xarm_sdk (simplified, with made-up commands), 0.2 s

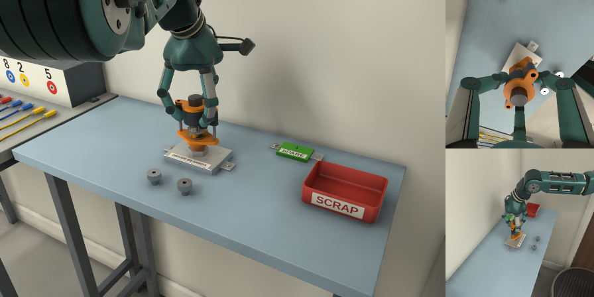R 480 234 100, 0 0 -100, -98 -21 0, 44, tips 0 -31 152, 25 15 152, -26 15 152. Base. Camera 54 -204 393, 64 56 -52, 66 -76 -1
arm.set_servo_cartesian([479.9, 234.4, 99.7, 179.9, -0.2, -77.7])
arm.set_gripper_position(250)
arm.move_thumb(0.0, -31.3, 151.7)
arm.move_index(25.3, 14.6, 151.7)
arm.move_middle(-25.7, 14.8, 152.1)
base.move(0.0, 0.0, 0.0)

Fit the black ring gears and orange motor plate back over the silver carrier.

arm.set_servo_cartesian([477.8, 234.0, 99.6, 180.0, -0.1, -77.1])
arm.set_gripper_position(167)
arm.move_thumb(0.0, -16.6, 146.0)
arm.move_index(7.4, 6.6, 144.1)
arm.move_middle(-6.5, 4.7, 143.9)
base.move(-0.1, 0.0, 0.0)
